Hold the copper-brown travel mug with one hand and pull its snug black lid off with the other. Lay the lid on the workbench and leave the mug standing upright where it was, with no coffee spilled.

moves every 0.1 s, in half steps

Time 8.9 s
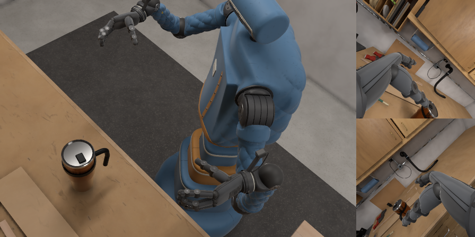C554 R480739504499523403400501501096t517487622i529606624m506607625r482607621e545788586 L540725364410515540541507591096t517513622i529394624m506393625r482393621e600798382

R502502502 L502502502
Rt500499499i500502499
Rt500492497i501509496m500505498r500502499
Rt500484491i502518489m500514492r499510495
Rt500480488i502521485m500520486r498517489
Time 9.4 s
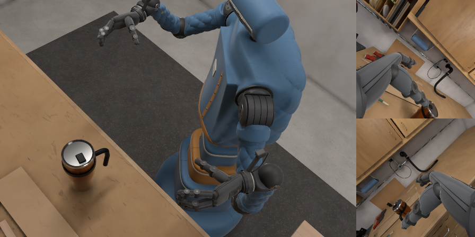C554 R480739504499523403400501501096t517479619i530613620m506613622r482610620e545788586 L540725364410515540541507591096t517513622i529394624m506393625r482393621e600798382

Rt500484488i502517486m500518486r498518487
Rt500491492i501509490m500511490r499511491
Rr499508493
hold
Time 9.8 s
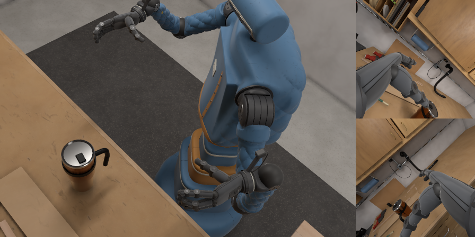C554 R480739504499523403400501501096t517464607i532630606m506630608r480628607e545788586 L540725364410515540541507591096t517513622i529394624m506393625r482393621e600798382

hold
Rr500501499 L494508501500504500500
L478522499498508498500
L457542495498514496500
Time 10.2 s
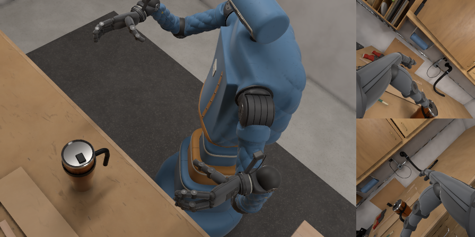C554 R480739504499523403400501501096t516463606i532630606m506631607r480631604e545788586 L537727364411516542544508590096t517513622i529394624m506393625r482393621e599799383

L439558493496520496500
L429564492495524494500
L427566494495524494500
L429566494495524494500
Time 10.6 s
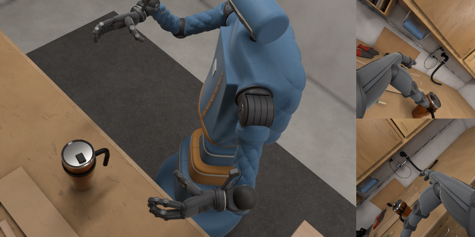C554 R480739504499523403400501501096t516463606i532630606m506631607r480631604e545788586 L522741362420521557559508580096t517513622i529394623m506393625r482393621e597802388

L429566494495524494500
L427566496495524494500
L427566498495524494500
L427566498495524494500e460488486
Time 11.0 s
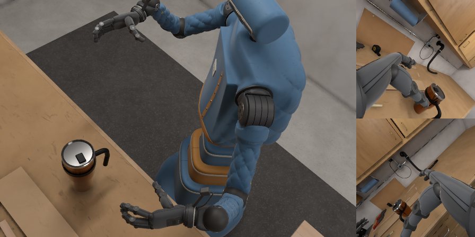C554 R480739504499523403400501501096t516463606i532630606m506631607r480631604e545788586 L506755362434526570574508567096t517513622i529394623m506393625r482393621e592801387

L427566498495524494500
L428566502495524494500
L428568504493524495500
L428568504493524495500
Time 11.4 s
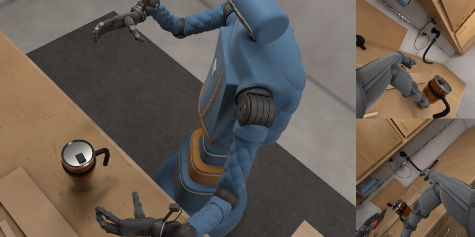C554 R480739504499523403400501501096t516463606i532630606m506631607r480631604e545788586 L490771362450531581586506551096t517513622i529394623m506393625r482393621e583798384

L428568506495522494500
L429566512495522494500
L431566516495524494500
L434566522495524494500
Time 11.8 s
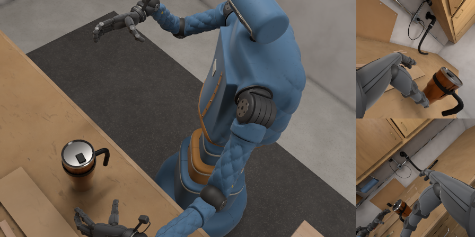C554 R480739504499523403400501501096t516463606i532630606m506631607r480631604e545788586 L474786365467535588594504534096t517513622i529394623m506393625r482393621e569790380

L437566527493522495500
L445560532493520495500
L460548539495516494500
L474536537498512496500
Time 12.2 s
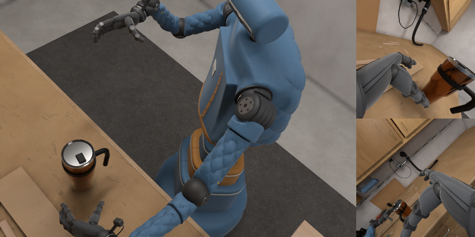C554 R480739504499523403400501501096t516463606i532630606m506631607r480631604e545788586 L462799371483539590598501518096t517513622i529394623m506393625r482393621e553780380

R504500504 L487524532498510498500
L494514521498506498500
hold
hold
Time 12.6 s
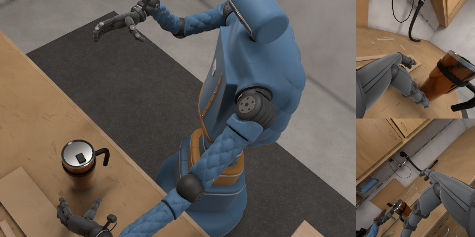C554 R480739504499523403400501501096t516463606i532630606m506631607r480631604e545788586 L460802376488540591599500513096t517513622i529394623m506393625r482393621e549778382

hold
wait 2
L504500504
hold
hold
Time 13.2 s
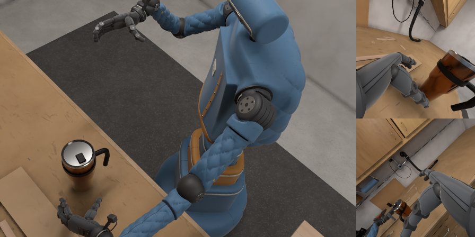C554 R480739504499523403400501501096t516463606i532630606m506631607r480631604e545788586 L461803376488540591599500513096t517513622i529394623m506393625r482393621e550778382

hold
L500502520
L499508542
L497518565
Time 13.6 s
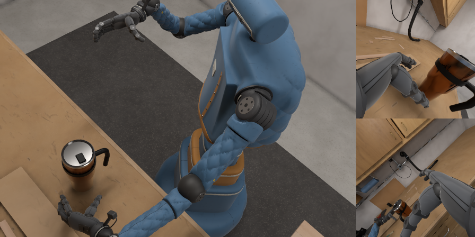C554 R480739504499523403400501501096t516463606i532630606m506631607r480631604e545788586 L460803379488540591599500513096t517513622i529394623m506393625r482393621e552782384

L495524579
L494530585
L491532584
L494530571
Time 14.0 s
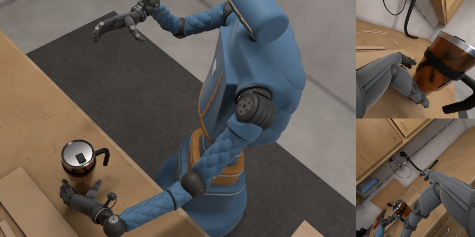C554 R480739504499523403400501501096t516463606i532630606m506631607r480631604e545788586 L458809398488541591599500513096t517513622i529394623m506393625r482393621e555792394

L496524557t500498501i500502501m500503500r500503500
L497518541t500492502i499508501m500508500r501508500
L499514530t500489501i500501500m500512500r501512500
L500506516t500490501m500512500r501512500
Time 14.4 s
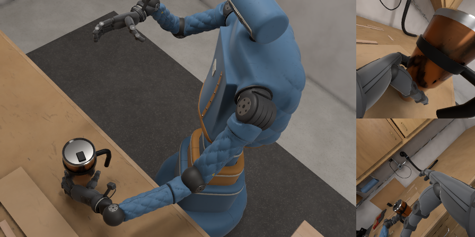C554 R480739504499523403400501501096t516463606i532630606m506631607r480631604e545788586 L457813407488540591599500513092t517508623i529399624m506399625r483399621e556796399

L503502506t500488500m500512500r501512500
Lt500496501i499508502m500501500r500502500
Lt501476501i498520504m500505500r500502500
Lt502454496i498531503m500512500r500502500
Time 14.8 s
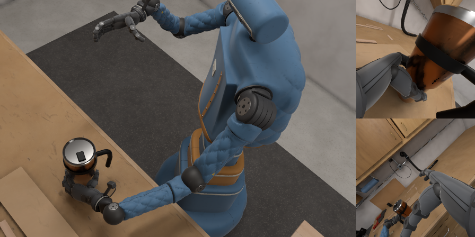C554 R481739505499523403400501501096t516463606i532630606m506631607r480631604e545788586 L457814408488540591599500513082t517501624i529400625m506405625r483407621e556796399

Lt504443489i498531501m500517499r500507500
R500502498t500502502i500497503m500497503r500497503 L500498502i498529501
R494500483506498501500t500506506i499491507m500492507r501491507 L502492502t504444487i498530499m500518498r501510500
R488498461515494504500t500509508i499492507r501494505 L503482506i498529499
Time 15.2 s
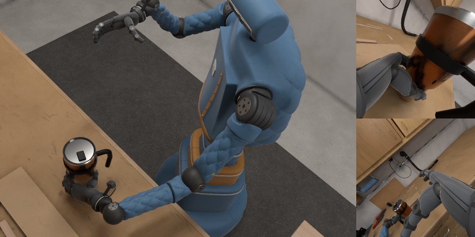C554 R480739503499525403400500501096t517465609i531627609m506628610r480627607e544787585 L457813408488540591599499513076t515498624i528405625m506405625r483407621e556796399

R479498436525490505500t500509506i500496502m500499500r500496503 L506470513t506444487m500519498
R473498421531488507500t500501500i500499501m500499501r500499501 L507462525500502502500
R470500413533488508500t500502501i500497502m500496503r500496503e431436437 L513464545500504502500t510445487i498528500r500511500
R470502411535490508500t500514507i500491504m500494502e438434431 L517470562500506500500
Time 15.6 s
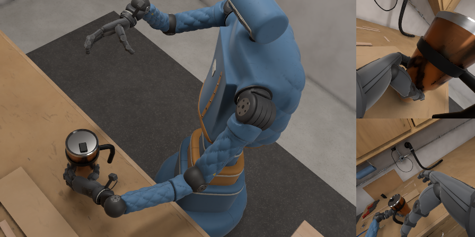C554 R473739486506545411400496491096t517471613i531622613m506623614r480623611e530776575 L458807414489541591599500512075t512497624i528406625m506405625r483409621e559799401

R472504411535488508500t500499500i500499501m500499501r500498501e443418440 L520482570500508500500t512444487r500506501
R472508413533488508500t500501501i500502499m500501500r500500501e447400456 L520490572i498528500r499501501
R472516413533488508500t500513505i500493503m500496502e456402451 L520496574502506500500
R475522418533490508500t500496498i500500501m500499501 L520500572502508500500i498529500r500506500
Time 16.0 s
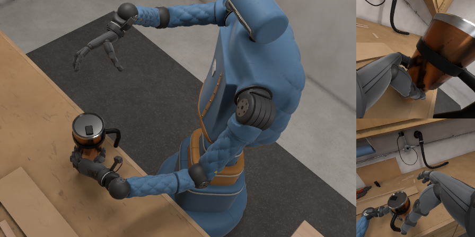C554 R467741469510565425402494482096t517476616i531620614m506622615r481621613e519757563 L462805427493541591600500508075t515497624i528405625m506405625r483409621e563803407

R486526431533490510500t500499500i500499501m500499501r500499500 L517500562i498529500r500508500
R498528446532488513500t500513504i500493503m500495502 L516500553500504500500
R505522457532486513500t500499500i500499500m500500501 L513500545500506500500t510445487i498529500r499503500e506502499
R508518465532486513500t500508503i500495502m500498501e497450454 L510500537i498529500r499502500e503498494
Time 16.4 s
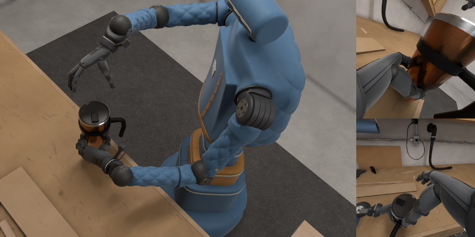C554 R465748454511584447405493469096t517486621i530612618m506617617r481620613e516746550 L466806442497541591600500503075t516497624i528405625m506405624r484410621e566806411

R510518467530488515500t500487494i501507497m500504499e496436464 L509500523502502500500
R511520469530488515500e500434466 L508498517i498529500r499503500
R509522473530486515500e504436461 Li498529500r499503500
R509524477530486515500e508444461 Li498529500r499503500
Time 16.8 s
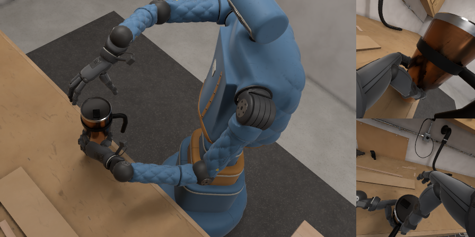C554 R466753447505595470410492458096t516474616i531619615m506620616r481620613e516732542 L467806446498541591600500502075t517497624i528404625m506405624r484410621e567806412

R508524483525488511500e508454461 Li498529500r499502500
R507522489521490510500e508464467 L502498502i498529500r499501500
R504516496515494508500e507478475 Li498529500r499502500
R504510500511496505500e506486481 Li498529500r499503500
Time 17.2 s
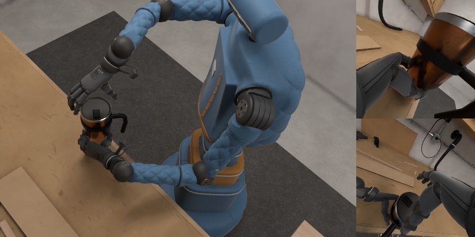C554 R466758444499599486414493450096t516473615i531619615m506621616r481620613e518725536 L466806445498540591600500502075t517497624i528404625m506405624r484410621e567806412

R504508504e503492490 Li498529500r499503500
Re501496494 Li498529500r499502500
Li498529500r499501500
Li498529500r498501500
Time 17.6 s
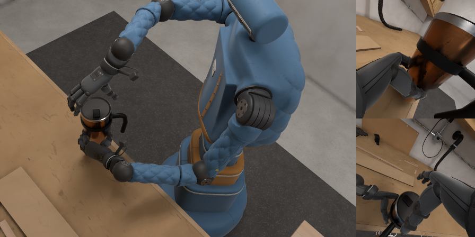C554 R466758445499599489414493449096t516473615i531619615m506621616r481620613e518724535 L466806445498540591600500502075t517497624i528404625m506405624r484410621e567806412

Li498529500r499502500
Li498528500m499519499r499502501
R504502504 Li498528500m499519499r498502501
R507502505 Li498528500m499519499r499504500
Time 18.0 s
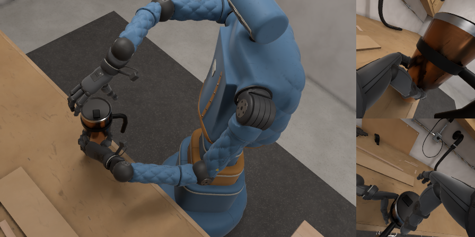C554 R466759445499599489414493449096t516473615i531619615m506621616r481620613e518724535 L467806445498540591600500502075t517497624i528404625m506405625r484410621e567806412

Li498528500r499508500
Li498528500r499506500
Li498528500r498501500
Li498528500r498499500
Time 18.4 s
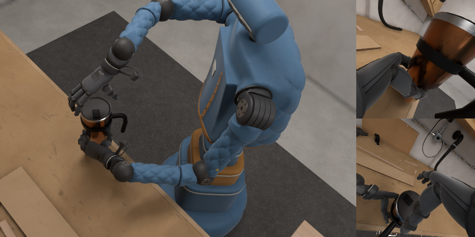C554 R467759445499599489414493449096t516473615i531619615m506621616r481620613e518724535 L467806446498540591600500502075t517497624i528404625m506405625r484411621e567806412

R503510506t501505501i500496503m500495503r500496503 Li499528500r498501500
R502526514e497498510 Li499528500r498505500
R500536518t500503502i500499501m500499501e496498515 Li499528500m499519498r499506500
R502538516t500511504i500493503m500496502e495506511 Li499528500m499519498r498503500
